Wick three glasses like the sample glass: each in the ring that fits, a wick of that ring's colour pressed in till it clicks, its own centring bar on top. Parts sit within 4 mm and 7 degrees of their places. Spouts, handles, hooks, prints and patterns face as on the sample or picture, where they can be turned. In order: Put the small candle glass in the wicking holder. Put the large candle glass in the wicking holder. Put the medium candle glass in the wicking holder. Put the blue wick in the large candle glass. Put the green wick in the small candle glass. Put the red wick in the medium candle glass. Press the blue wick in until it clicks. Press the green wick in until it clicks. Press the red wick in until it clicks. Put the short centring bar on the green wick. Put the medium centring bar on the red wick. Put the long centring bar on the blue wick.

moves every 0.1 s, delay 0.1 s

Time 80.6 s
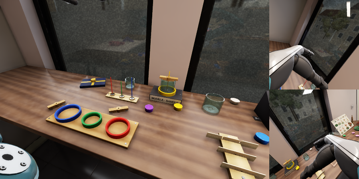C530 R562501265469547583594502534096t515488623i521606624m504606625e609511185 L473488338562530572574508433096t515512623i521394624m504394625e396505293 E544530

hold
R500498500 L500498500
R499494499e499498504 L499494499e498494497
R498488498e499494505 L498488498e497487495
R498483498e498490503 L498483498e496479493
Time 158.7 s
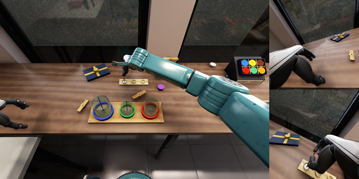C551 R486613373465593508501492600006t518532607i518562608m506543574e561568300 L395606304526593524542511410073t515497624i521409626m504409625e395589202 E500551

Rt500503500i500497500
R500500500t500505500i500495500
hold
Ri501495500
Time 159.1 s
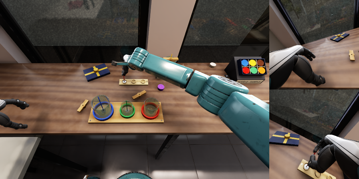C551 R486613373465594508501492600001t518535607i518559608m506543574e561568300 L395606304526593524542511410073t515497624i521409626m504409625e395589202 E500551

Ri501495500
Rt500501500i501495500
Rt500502500i500495500
Rt500503500
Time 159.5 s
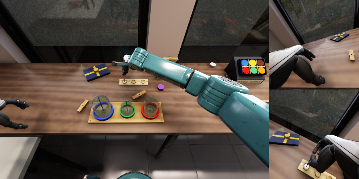C551 R486613373465594508501492600000t518537607i519554608m506543574e561568300 L395606304526593524542511410073t515497624i521409626m504409625e395589202 E500551

Rt500499499i500499499
Rt500501498i500498498m500500499
Rt501502497i501496497m500500497
Ri501497498
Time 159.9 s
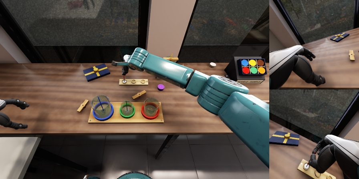C551 R486613373465594508501492600000t518537606i519552608m506543573e561568300 L395606304526593524542511410073t515497624i521409626m504409625e395589202 E500551

Rt501504498i501496498m500500497
Rt500504499m500500497
Rm500500497
R500498500m500500497
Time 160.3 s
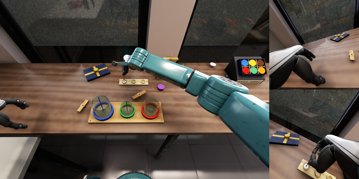C551 R486613373465594508501492600000t518537606i520552607m506543569e561568300 L395606304526593524542511410073t515497624i521409626m504409625e395589202 E500551

R500487500m500500497
R500475500e505487506
R499471500m500500497e505484506
R499474500
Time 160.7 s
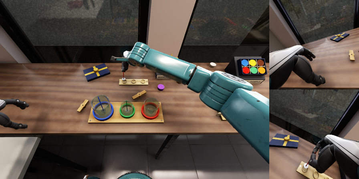C551 R486608373465593508501492600000t518537606i520552608m506543566e562565301 L395606303526593524542511410073t515497624i521409626m504409625e395589202 E500551

R500484500
R500494500m500501498
hold
R500500500
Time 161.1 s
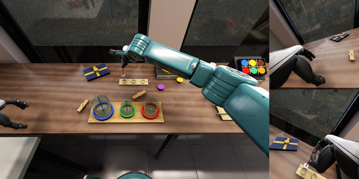C551 R486601373466594508501492600000t518537606i520552608m506543564e563561302 L395606304526593524542511410073t515497624i521409626m504409625e395589202 E500551

R500499499
R501489498500498500500
R504480495500496500500
R513482483500494499500
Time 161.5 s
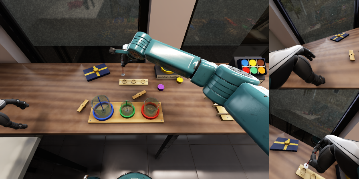C551 R486597372465593508499492600000t518537606i520552608m506544563e563561302 L395606303526593524542511410073t515497624i521409626m504409625e395589202 E500551

R521489469500493499500
R528493460499492499500e547502491
R531494456499491499500e550501488
R531495454499491499500e549501484
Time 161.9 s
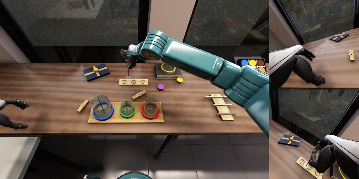C551 R495592359466594504488491599000t518537606i520552608m506544563e578561301 L395606304526593524542511410073t515497624i521409626m504409625e395589202 E500551

R531495453500491499500e546500481
R531494453500491499500e544497479
R532496453499491499500
R531496455499491499500
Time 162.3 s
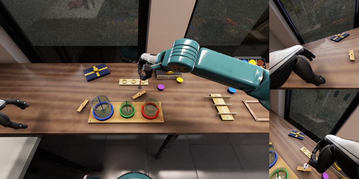C551 R509590339467594501476491597000t518538606i520552608m506544563e598560293 L395606304526593524542511410073t515497624i521409626m504409625e395589202 E500551

R528497459499492499500
R519505471499494499500
R511515484499496499500
R505527493
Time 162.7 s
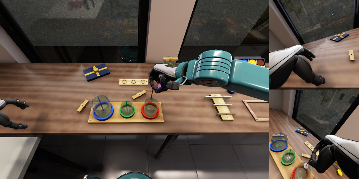C551 R519591324468595497466491594000t518538606i520552608m506544563e612559283 L395606304526593524542511410073t515497624i521409626m504409625e395589202 E500551

R501535498
R500535500
R500529500e499510495
R500518500
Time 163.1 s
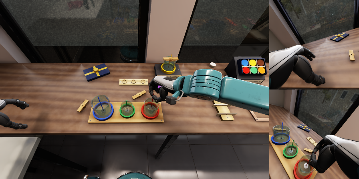C551 R520604323469595496465492593000t518538606i520552608m506544563e613565279 L395606303526593524542511410073t515497624i521409626m504409625e395589202 E500551

hold
hold
hold
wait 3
R500504499
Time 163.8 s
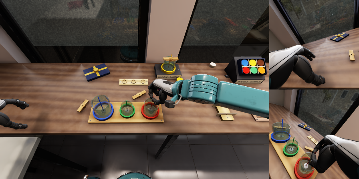C551 R520607323469595496465492593000t518538606i520552608m506544563e613566278 L395606304526593524542511410073t515497624i521409626m504409625e395589202 E500551

R499508499
R499508499
R500506500
hold
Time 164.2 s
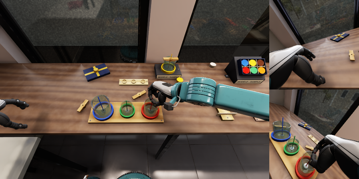C551 R520609323469595496465492593000t518538606i520552608m506544563e613568277 L395606303526593524542511410073t515497624i521409626m504409625e395589202 E500551

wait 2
Rt500502499i500498499
Rt499500500i500499500
Rt500499500i500501500
Rt500498500i500502500
Rt501497500i500503500
Rt500497501i500503500
Rt500493501i499510500m500499504
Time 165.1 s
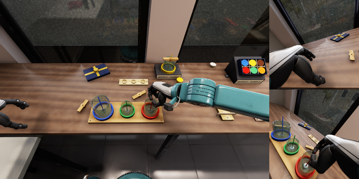C551 R520610323469595496465492593000t518536606i519553608m506544563e613568277 L395606304526593524542511410073t515497624i521409626m504409625e395589202 E500551

Rt500494500m500499506
Rt500497500m500501507
Ri499502500m500500506
Rt500501500m500500505
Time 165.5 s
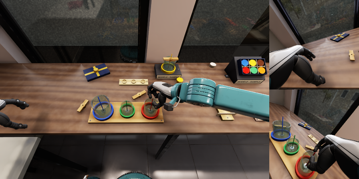C551 R520610323469595496465492593009t518529606i518563608m506543568e613568277 L395606303526593524542511410073t515497624i521409626m504409625e395589202 E500551

Rm500500504
hold
hold
Lt505497501i500497499m500499500
Lt532479500i501486497m500489501
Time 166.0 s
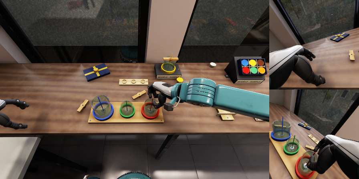C551 R520610323469595496465492593008t518530607i518563608m506544574e613568277 L395606304526593524542511410073t515497624i521409626m504409625e395589202 E500551

Lt553454487i503467487m500469498
Lt550431468i504459479m501456490
Lt517423454i504465477m501456481
Lt488439460m501468480
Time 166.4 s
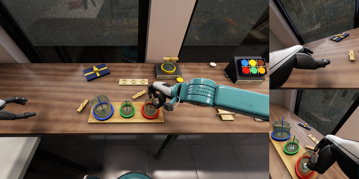C551 R520610323468595496465492593008t518530607i518563608m506544574e613568277 L395606303526593524542511410063t568457614i524378615m504380624e395589202 E500551

Lt481465476i501491491m500485488
Lt488487490i501496496m500492492
Lt494496499
R500495500500501500500 L507501503501501501500
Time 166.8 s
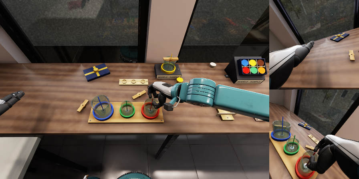C551 R520610323468595496465492593008t518530607i518563608m506544574e613568277 L395606304526593524542511410029t560398574i526358599m504349605e395589202 E500551

R501487500501502500500 L518502509502502503500
R508481504502506500500 L531502515504504505500
R520480511504510499500 L541503520505505507500
R531485517504512498500 L546503522506506507500
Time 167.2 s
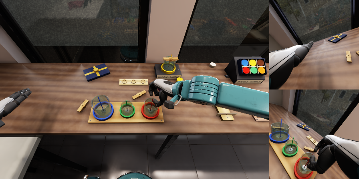C551 R521606324468595499469491595008t518530607i518563608m506544574e614566277 L402607307523594526538515409030t556396574i527357597m504346602e396592204 E500551

R540491523504513498500 L547504523506506507500
R544496526504513499500 L547504523506506508500
R546498527505513499500e516488484 L548504523506506508500
R546499527505513498500 L548504523505506508500
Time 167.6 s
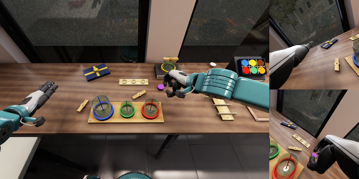C551 R537601333471595510487485598008t518530607i518563608m506544574e620562272 L422609317515594532528527408030t556396574i527357597m504346602e402600215 E500551

R546499527505513498500 L547504523505506508500
R541500524504512499500 L547505522506506507500
R533500519503510499500 L547505522506507507500
R521499512502506499500 L547505522506506507500
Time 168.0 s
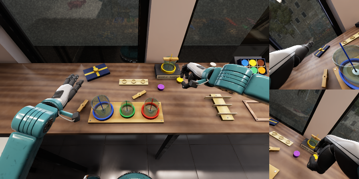C551 R556601345476595522505479598008t518530607i518563608m506544574e625559266 L442610327507592538516537409030t556396574i527357597m504346602e414607227 E500551

R509500506501503499500 L546505523505505506500
R502500501 L540506519504505505500
L529508514504505505500
L517507508503503504500
